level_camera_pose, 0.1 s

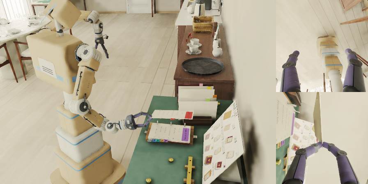R 20 845 1217, 97 -26 -2, -25 -94 23, 0, tips 0 -6 144, 0 6 146. L -333 703 1914, 0 100 0, 74 0 -68, 126, tips 0 75 146, 0 -74 147. Base. Camera 1007, -3 48 88, 100 6 0
R505711554597474498475406523000t500500500i500500500 L417676729500600500574500432126t500500500i500500500 B500500500

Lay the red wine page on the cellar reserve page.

R502719551596473498474404513000t500522486i500467478
